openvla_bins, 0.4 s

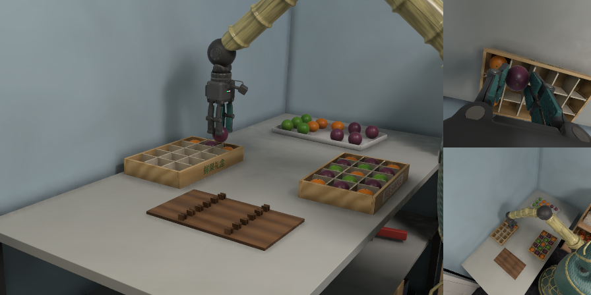R -5 -64 1727, -2 96 28, -57 22 -79, 42. Base. Camera 1321, 3 -96 -28

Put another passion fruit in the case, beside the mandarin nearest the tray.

122 136 126 127 124 127 88 128 128 128
